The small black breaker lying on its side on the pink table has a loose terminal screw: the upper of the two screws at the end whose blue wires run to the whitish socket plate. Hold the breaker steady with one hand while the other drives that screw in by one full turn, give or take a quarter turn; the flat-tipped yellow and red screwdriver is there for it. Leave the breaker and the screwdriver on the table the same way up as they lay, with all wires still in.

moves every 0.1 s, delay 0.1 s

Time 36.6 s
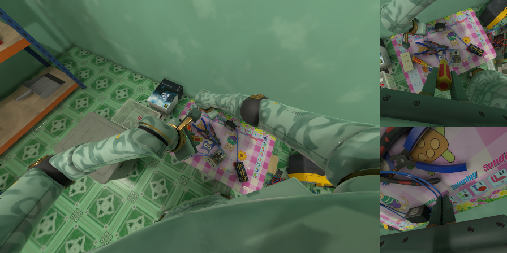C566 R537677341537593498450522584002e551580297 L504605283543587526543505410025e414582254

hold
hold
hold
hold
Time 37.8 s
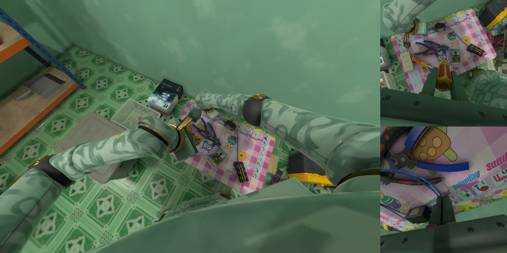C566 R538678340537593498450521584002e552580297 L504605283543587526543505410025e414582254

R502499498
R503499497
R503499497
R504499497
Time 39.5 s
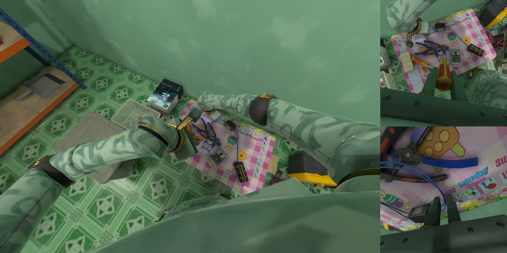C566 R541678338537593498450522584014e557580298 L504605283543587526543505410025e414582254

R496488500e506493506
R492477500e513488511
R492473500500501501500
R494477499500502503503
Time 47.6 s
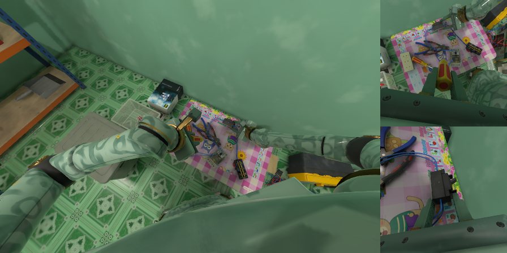C566 R566674327468571563545453576038e617577263 L504606283543587526543505410025e414582254

R500495501511494489500
R500495501511493489500
R500495501511493489500
R500495502511494490500
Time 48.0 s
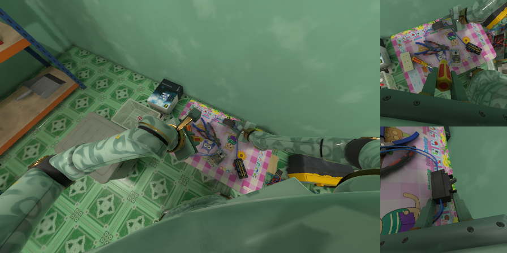C566 R566673327472566569531438572038e616578263 L504606283543587526543505410025e414582254

R500495501512494490500
R500495501512494489500
R500494501511494489500
R499494502511494489500
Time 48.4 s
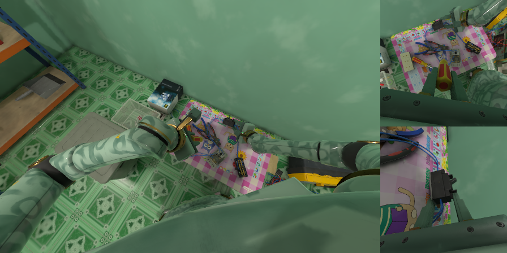C566 R566671328475557578511422561038e615580260 L504606283543587526543505410025e414582254

R499495501511493489500
R499495500510494490500
R500496500507496494500
hold
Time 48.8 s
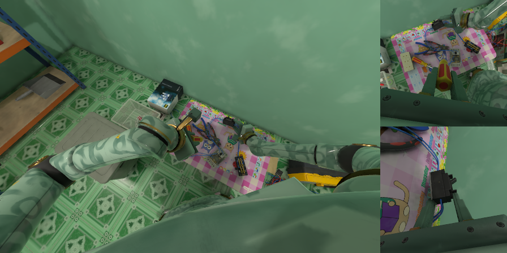C566 R566669328476549584494413549038e613582259 L504606283543587526543505410025e414582254

hold
hold
hold
R500499500
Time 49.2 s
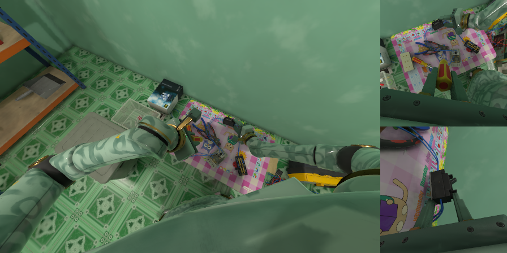C566 R566669328476548584493413548038e613582259 L504606283543587526543505410025e414582254

R501499500
hold
hold
hold
R498500501503501500500
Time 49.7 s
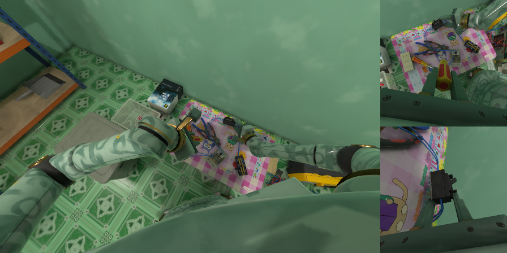C566 R566669329476548584493413548038e613582259 L504606283543587526543505410025e414582254

R496501502505502501500
R495502503506502501500
R495501503506502501500
R495501503506503501500
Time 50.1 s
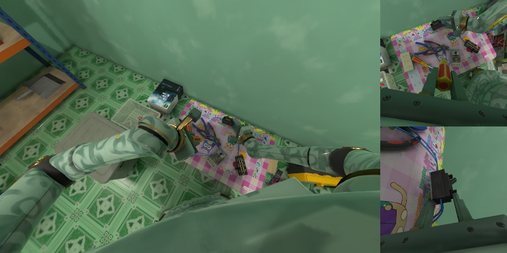C566 R564670330477543588495410542038e611585258 L504606283543587526543505410025e414582254

R495502503506503501500
R495502503506502501500
R496501502506502501500
R497500501
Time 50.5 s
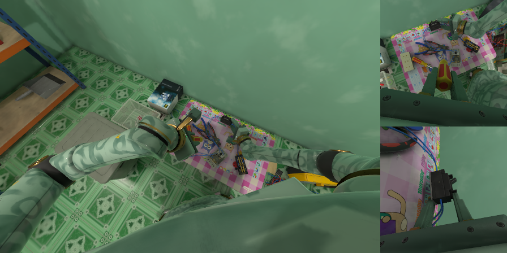C566 R562671331480535592497406535038e605590257 L504606283543587526543505410025e414582254

hold
hold
hold
R499497500504498496500
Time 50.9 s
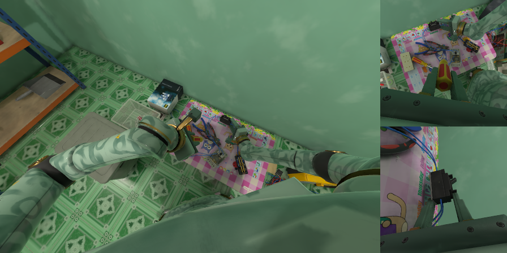C566 R562671331480533592498406533038e603591257 L504606283543587526543505410025e414582254

R499494500508497493500 L501500502499499500500
R498492500510496492500 L505503514497495498500
R498492500510496492500 L510506527495490496500
R497493501510496492500 L513508533494487496500
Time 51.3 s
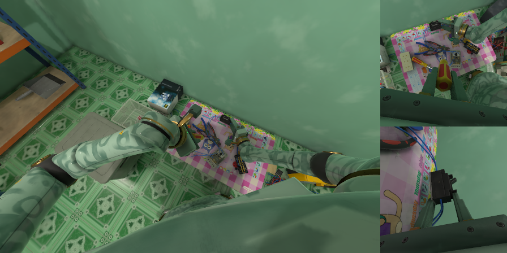C566 R561669331479525595488403522038e602592257 L506607287543587525547502412025e415582255

R498493501510496492500 L514508535494487496500
R498493500509496492500 L513507535494487495500
R498493500509496492500 L513508535494487495500
R498493500509495493500 L513508535494487495500
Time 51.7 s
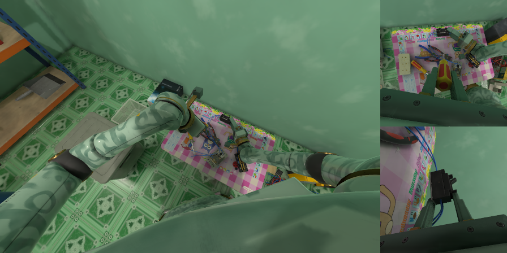C566 R560666332475515596475404509038e599594256 L511610302544587524563490423025e424582258

R498493500509495493500 L514508535494487495500
R498493500509495493500 L513508534494487495500
R499493500509495493500 L513509533494487496500
R499494499509495493500 L512510528495490497500
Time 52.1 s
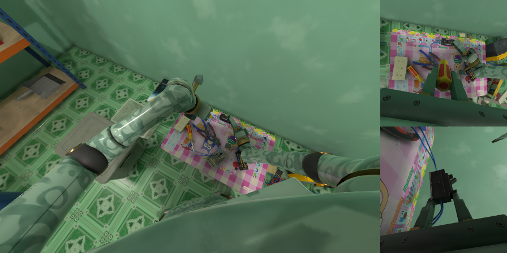C566 R559664332469505595465407494038e598595257 L517615316545586524574479437025e433582262

R499494499509495493500 L512512521497492497500
L511515514
L510516509500498499500
R499499500501500500500 L507510504
